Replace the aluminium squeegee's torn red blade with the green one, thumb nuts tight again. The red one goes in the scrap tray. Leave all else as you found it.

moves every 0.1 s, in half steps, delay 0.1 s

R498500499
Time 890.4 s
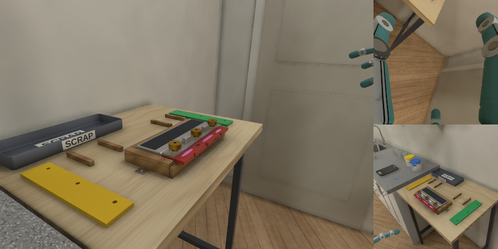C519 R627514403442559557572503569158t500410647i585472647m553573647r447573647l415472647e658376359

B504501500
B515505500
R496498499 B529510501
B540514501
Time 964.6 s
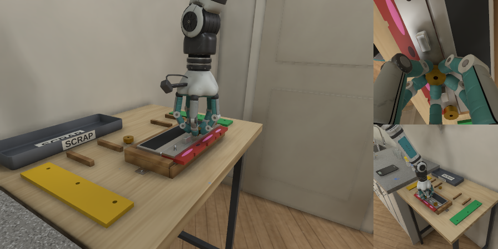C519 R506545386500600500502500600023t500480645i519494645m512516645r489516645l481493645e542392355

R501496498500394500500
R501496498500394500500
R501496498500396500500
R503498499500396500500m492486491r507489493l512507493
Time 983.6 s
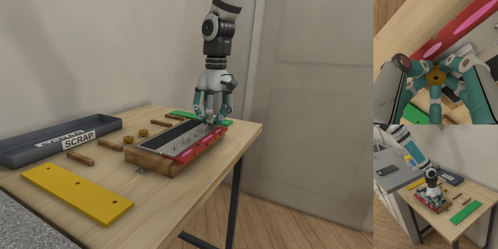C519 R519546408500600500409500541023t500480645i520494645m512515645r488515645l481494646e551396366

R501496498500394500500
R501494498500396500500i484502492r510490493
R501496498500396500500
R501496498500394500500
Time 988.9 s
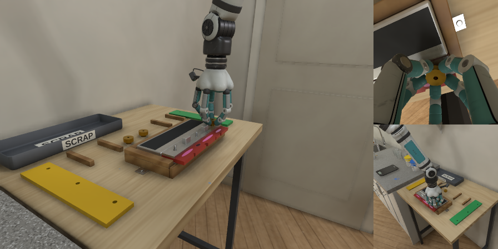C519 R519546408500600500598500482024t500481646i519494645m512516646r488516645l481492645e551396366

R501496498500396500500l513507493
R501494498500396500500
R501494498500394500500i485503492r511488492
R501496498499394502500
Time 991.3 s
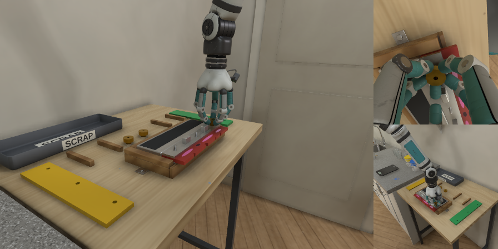C519 R519545408500600500498500400023t500481645i519494645m512516646r488516645l481493645e551396366

R502496497500426500500i501500500
R502496497500470500500t500499500m500500499r500501500l499500500
R502496497500494500500m501500500r500501500
Rt500498500i501499500m502501500r499502500l498500500
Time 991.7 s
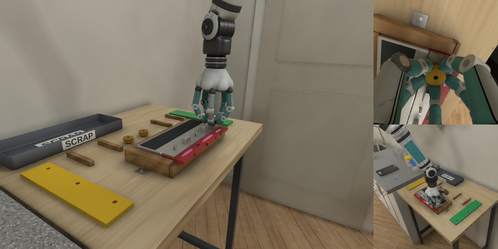C519 R519545408500600500540500409027t500479646i521494646m513518646r487517646l479492645e551395366

R501498498t500497499i502498499m502502500l497500499
Rm501502500r499502500
R501498498500516500500t500499500l499500500
R501498498500556500500t500499501i501500501m501501500r499502500l500500501
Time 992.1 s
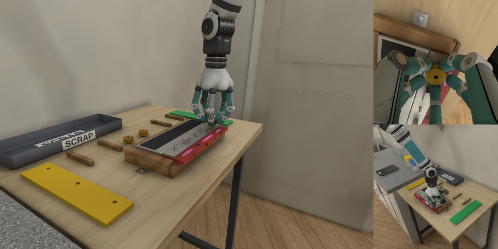C519 R519545408500600500536500407032t500476645i523493645m514519646r486519646l477492645e551395366

R501498498500588500500t500499501i502500501m501502500l499500501
R503498499500602500500t500498501i502499501m501502501r499502501l499500501
R503498499500604500500
R501498498500604500500l499500501
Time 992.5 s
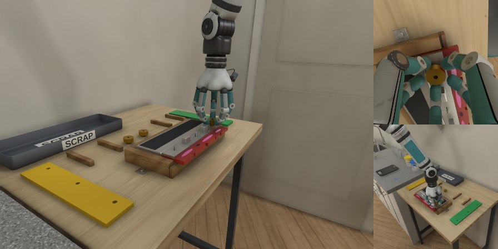C519 R519545408500600500474500403035t500475646i524492646m515521646r485520646l476492646e551395366

R501498498500604500500
R501498498500606500500
R501498498501606498500
R502498497501604498500
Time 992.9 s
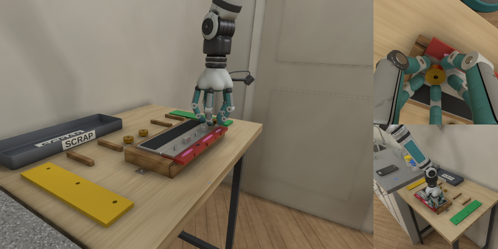C519 R519545408500600500409500460036t500474646i525492646m516522647r485521647l475492647e551395366

R502498497502604501500
R503498499502604501500
R503498499500604500500
R501498498500606500500
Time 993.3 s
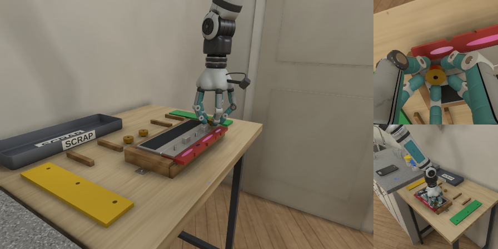C519 R519545408500600500404500527036t500474646i525492646m516522647r485521647l475492647e551395366

R501498498500606500500
R501498498500604500500
R501498498500604500500
R501498498500604500500
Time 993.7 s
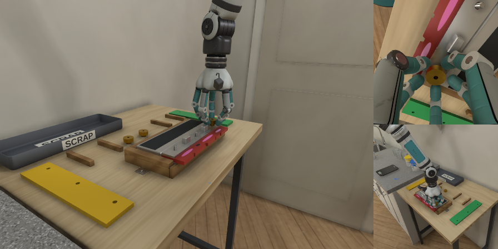C519 R519545408500600500452500588036t500474646i525492646m516522647r485521647l475492647e551395366

R501498498500604500500
R503498499502606501500
R503498499502606501500
R501498498500604500500
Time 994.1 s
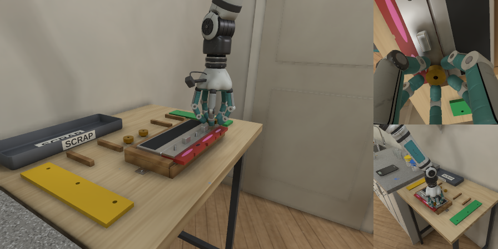C519 R519545408500600500530500595036t500474646i525492646m516522647r485521647l475492647e551395366

R501498498500604500500
R501498498500604500500
R502498497500604500500
R501498498500606500500
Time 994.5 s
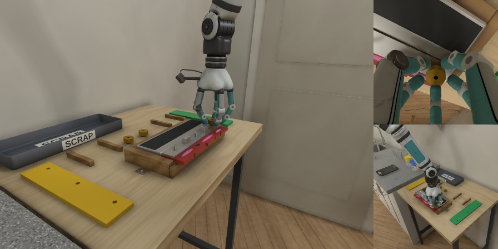C519 R519545408500600500593500537036t500474646i525492646m516522647r485521647l475492647e551395366

R501498498502606501500
R503498499502604501500t500501500i499500501m499498500r501498500l502501500
R501498498500604500500t500505500i496501500m497496500r503496500l505502500
R502498497500600500500i496502500m497496500r503496500
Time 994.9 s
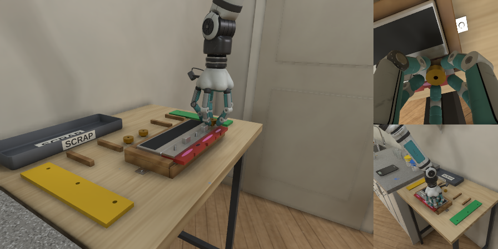C519 R519545408500600500591500459033t500475646i524492647m515520647r485520647l477492647e551395366

R502498497500566500500t500505500i495502500m497496500r503496500l505502500
R501498498500522500500t500502499i497501498m498497498r503497498l504501498
R503498499500466500500t500506497i491503496m494492495r506492495l509503495
R503498499500420500500t500511494i486505492m490487491r509487491l514504492
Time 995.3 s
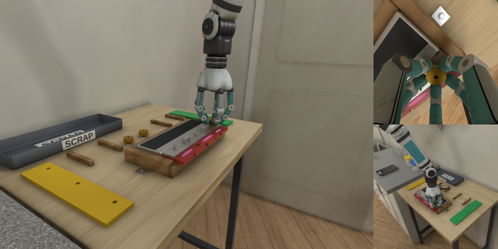C519 R519545408500600500582500443025t500479646i520494646m512517646r488516646l481493646e551395366

R501496498500398500500t500512494i484505491m490485491r510486491l515506491
R501496498500394500500m492486491r510487491
R501496498500396500500
R501496498500396500500i485503492m493485491l514507492
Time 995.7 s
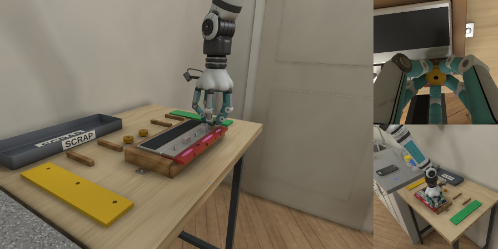C519 R519545408500600500598500518023t500480646i519494645m511517646r489515645l482493645e551395366

R501496498500394500500
R501496498500394500500
R501496498499396502500
R501496498499396502500
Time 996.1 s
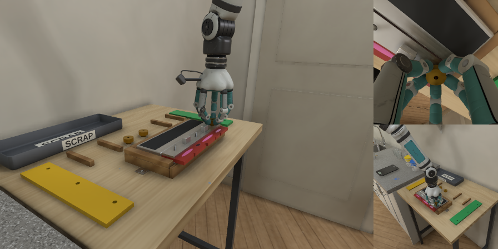C519 R520545408500600500564500577023t500480646i519494645m511517646r489515645l482494645e551395366

R501496498502396501500
R501496498502394501500
R501496498500394500500
R499496497500396500500
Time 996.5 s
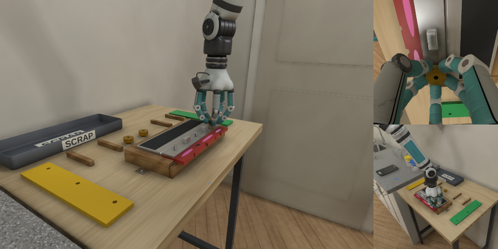C519 R520545408500600500480500598023t500480646i519494645m511517646r489515645l482494645e551395366

R499496497500396500500
R501496498500394500500
R501496498500394500500t500511494m494485492r509488492l513508492
R502496497500396500500
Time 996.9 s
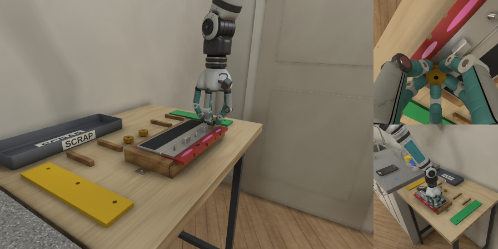C519 R519545408500600500422500562023t500480646i519494645m511517646r489515645l482494645e551395366

R502496497500396500500
R502496497500394500500
R501496498500394500500
R501496498500396500500
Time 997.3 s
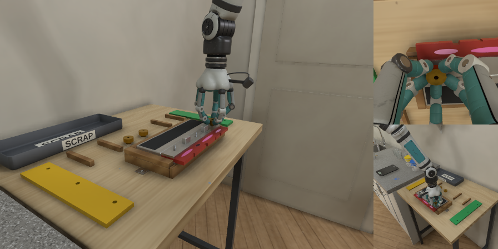C519 R519545408500600500401500488023t500480646i519494645m512516646r489516645l482494645e551395366

R501496498500396500500
R502496497500394500500m493484491r507487492l513507492
R502496497500394500500
R503496499500396500500
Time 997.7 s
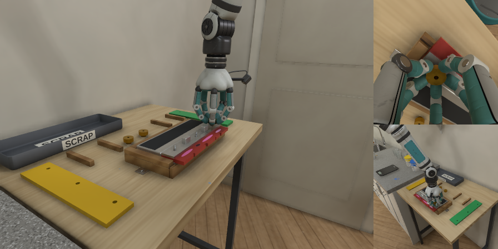C519 R519545408500600500448500415023t500480646i519494645m512516646r489515645l482494645e551395366

R503496499500396500500m493485491
R503496499500396500500t500505498i493502497m497493497r504494497l506503497
R501496498499394502500t500499500i500500501m500499500r501500500l500500501
R501496498499418502500i501500500m501500500r500501500l499500500
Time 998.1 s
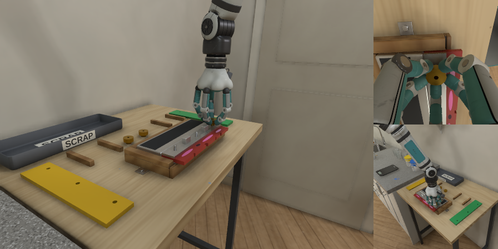C519 R519545408501600500514500401024t500480646i520494646m512517646r489516646l482494646e551395366

R503496499502462501500m500500499r499500499
R503498499502490501500t500499499i500499499m501500499r499500499l499500499
R501498498i501499499m501500499r499501499l499500499
Rt500497500i503498500m502502500r499502500l497500500
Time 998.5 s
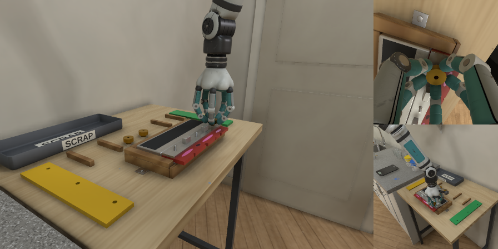C519 R519545408500600500541500409028t500478645i521493646m513519646r487518646l480493646e551395366

R501498498500506500500m502502500r499502500
R501498498500540500500i501500500
R501498498500578500500i501500500r499502500l498499500
R501498498500598500500t500499501i501500501r498502501
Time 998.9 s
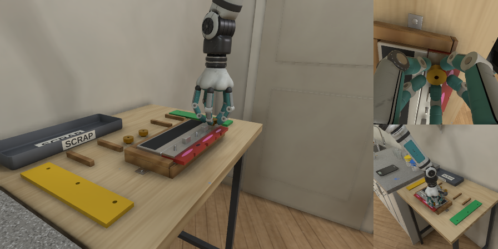C519 R519545408500600500512500401033t500475646i523492646m515521646r486519646l477493646e551395366

R501498498500604500500t500498501l498499501
R504498498500604500500i502500501
R504498498500604500500i501500500
R501498498500606500500
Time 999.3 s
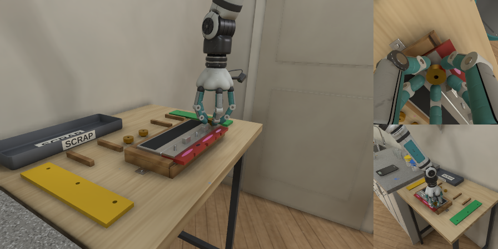C519 R520545408500600500438500422036t500474647i525492647m515521646r485521646l475492647e551395366

R501498498500606500500m501501501
R501498498500604500500
R501498498500604500500
R501498498500604500500
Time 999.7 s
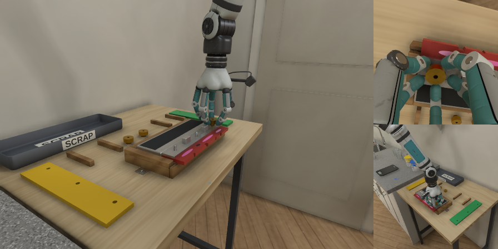C519 R519545408500600500402500480036t500474647i525492646m516522647r485521647l475492647e551395366

R501498498500604500500
R501498498500606500500
R503498499500606500500
R503498499500604500500
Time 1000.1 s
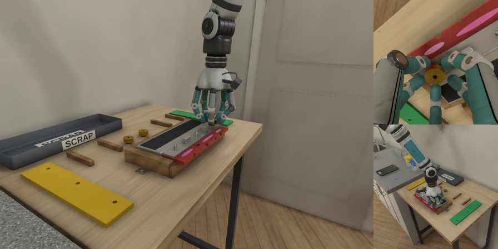C519 R519545408500600500423500564037t500474647i525492646m516522647r485521647l475492647e551395366

R501498498500604500500
R501498498500604500500
R501498498500604500500
R501498498500606500500
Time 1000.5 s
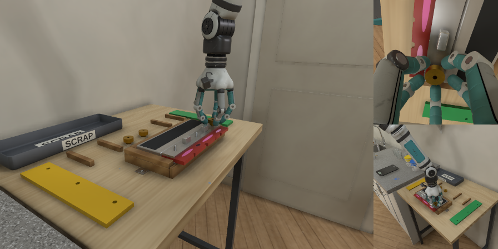C519 R519545408500600500492500600037t500474647i525492646m516522647r485521647l475492647e551395366

R501498498500606500500
R503498499502604501500
R503498499502604501500
R502498497500604500500
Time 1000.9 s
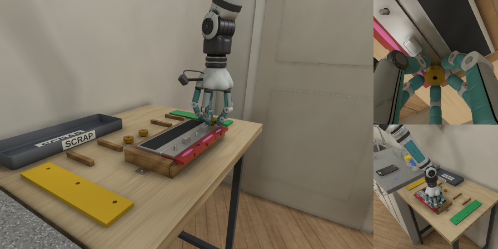C519 R519545408500600500566500575037t500474647i525492646m516522647r485521647l475492647e551395366

R502498497500604500500
R501498498500606500500
R501498498500606500500
R501498498500604500500t500501500m499499500l501500500
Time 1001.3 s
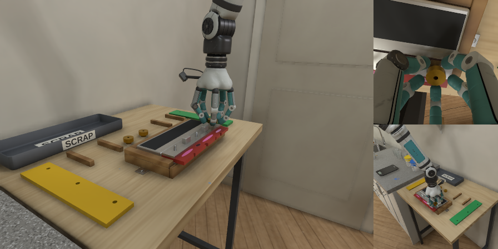C519 R519545408500600500600500505037t500474647i525492646m516522647r485521647l475492647e551395366

R501498498500604500500t500504500i497501500m497496500r502497500l504501500
R501498498500604500500t500505500i495501500m497495500r503496500l505501500
R503498499501582498500t500505500m497495500l505502500
R503498499501540498500t500502500m499498500r501498500l502500500
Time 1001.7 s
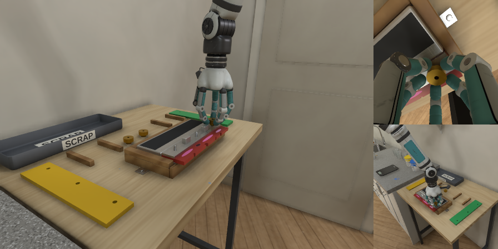C519 R520545408500600500578500438028t500478647i521493647m513518647r487518647l479493647e551395366

R501498498500488500500t500503498i496501498m496495497r503496497l505502497
R501498498500436500500t500507496i490503495m493491494r507491494l511503494
R501498498500406500500t500508496i489504494m492490493r507490494l511504494
R501496498499396502500t500508496m493489493r508491494l511504494
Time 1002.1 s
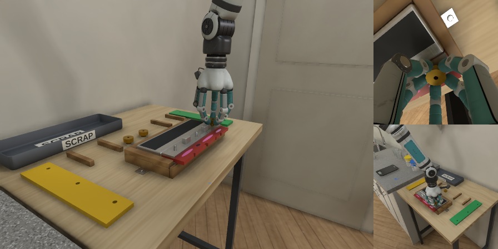C519 R520545408501600500595499470025t500480646i519494646m512516646r487517646l481494646e551395366

R501496498499394502500t500509495i488504493m492487491r509488492l513505492
R501496498502394501500t500510494i486505492m491486490r511487491l515505491
R501496498502396501500m491486491
R501496498500396500500t500510495
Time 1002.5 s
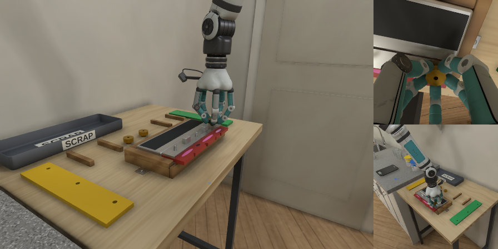C519 R519545408500600500588500547024t500481645i518493645m512516646r488516645l482494645e551395366

R501496498500394500500
R501496498500394500500
R501496498500396500500
R501496498500396500500
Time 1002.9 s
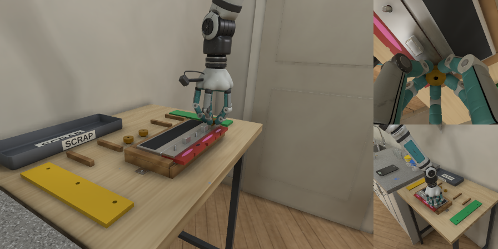C519 R519545408500600500528500596024t500481645i518493645m512516646r488516645l482494645e551395366

R501496498500394500500
R501496498500394500500
R501496498500396500500
R501496498500396500500
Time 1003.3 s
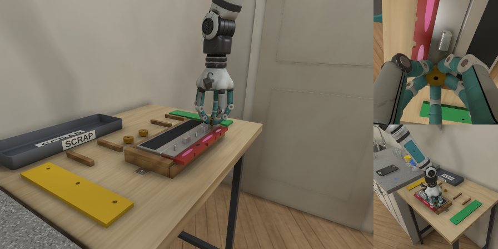C519 R519545408500600500450500587023t500480645i518493645m512515646r488516645l482494645e551395366

R501496498500394500500
R501498498500394500500
R501498498500396500500
R501498498500396500500
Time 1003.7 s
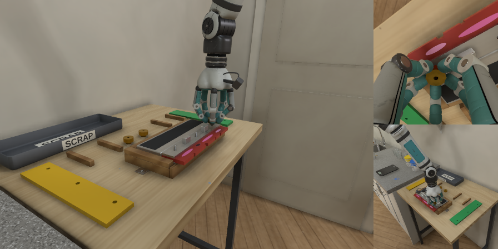C519 R519545408500600500406500534023t500480645i518493645m512515646r488516645l482494645e551395366

R502498497500396500500
R502498497500396500500i487507492r510488492l515504492
R501498498500396500500
R501496498500394500500
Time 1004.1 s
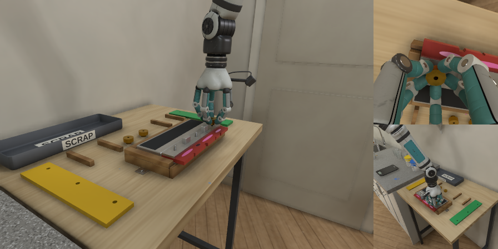C519 R519545408500600500409500458023t500480645i518493645m512515646r488516645l482494645e551395366

R502496497500394500500
R502498497500396500500
R501498498500396500500
R501496498500396500500
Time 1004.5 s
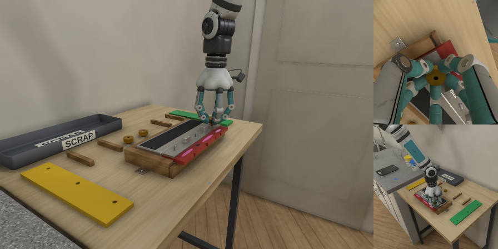C519 R519545408500600500467500406023t500480645i518493645m512515646r488516645l482494645e551395366

R501494498500396500500
R501494498500404500500
R503492499500440500500
R503492499
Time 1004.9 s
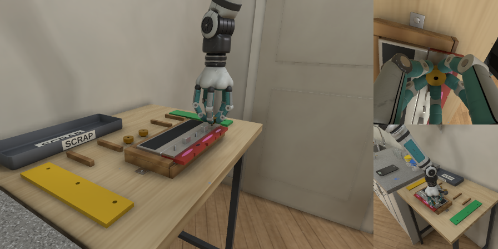C519 R519544408501600500540500408023t500480645i519493645m512515646r488516645l482494645e551395365

R502494497t500508496i490507494m492490494r508490494l512502494
R502496497499500502500t500506497i492506495m493492495r506492495l509502495
Rt500507497i491506495m493491495r507491495l510502495
Rt500508496i489506494m492489493r509490493l512503494
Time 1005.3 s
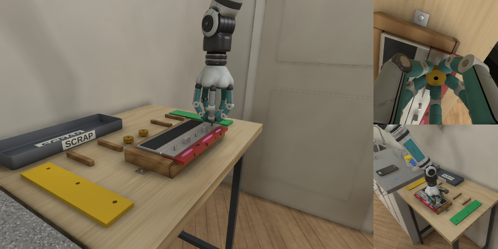C519 R519543408500600500542500409024t500480645i519494645m512516646r487516646l482494645e551394365

R501494498t500510494i487507492m491486491r510487491l515504492
R501482498503502502500
R498470499507504504500t500510495
R482468505514508512500
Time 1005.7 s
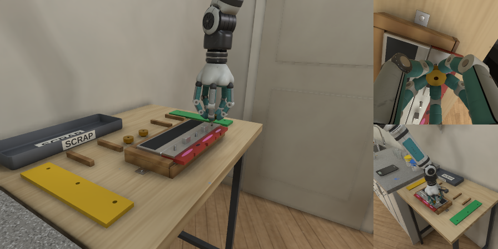C519 R519540408498600502540502408024t500481645i519494645m512516646r488516645l482494645e553391363

R461476512521510519500
R435488521525514527500
R417502526526516530500
R409512531517518521500
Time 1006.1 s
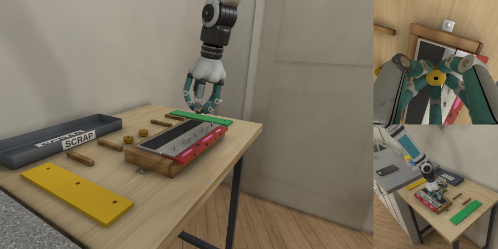C519 R505538413482596520528525407024t500481645i519494645m512516646r488516645l482494645e550390360

R407520531503518509500
R415524532491516496500i487506492r511488492
R428526528478514485500
R438524523473512482500
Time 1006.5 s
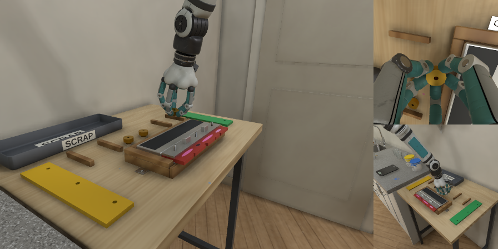C519 R488542420484597519518522404024t500481645i519494645m512516646r488516645l482494645e543399362

R446524519476512482500
R452526518480510484500
R465532513486508488500
R481538507493504496500
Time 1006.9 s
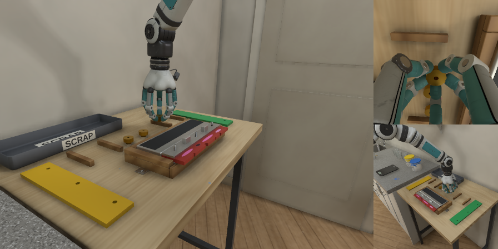C519 R477549424498600502511502401024t500481645i519493645m512516646r488517645l482494645e535419366

R492534502
R500526500500500500500t500508496i489506494m492488493r509489493l512503494
R501514498t500504498i495503497m496495497r504495497l505501497
Rt500499500i501500500m500501500r500501500l499500500
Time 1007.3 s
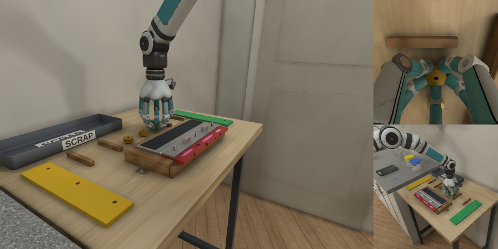C519 R475557424500600500510500400024t500480645i519493645m512516646r488517646l482494645e532431368

R501498498
Rt500499500m500501500r500501500
Ri501500500m501500500r500501500l499500500
Rt500498500i502499500m501501500r499502500l498499500
